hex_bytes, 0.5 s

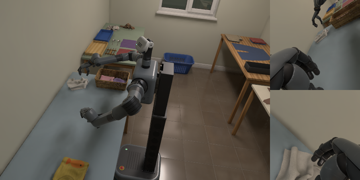R -407 1152 1869, -9 100 1, -100 -9 -2, 48, tips 17 14 124, 26 79 125, 6 79 124, -15 79 121. L -252 1115 1200, -10 97 22, 43 24 -87, 28, tips 17 -25 124, 25 -68 125, 6 -69 124, -15 -69 121. Base. Camera 2098, 5 57 82, 100 -9 0

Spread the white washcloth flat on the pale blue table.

8B58F98AD82F81F6BB7FF800800800800800800800800800800800800800800800800800800B6E800800800800800800800800800800800800800800800
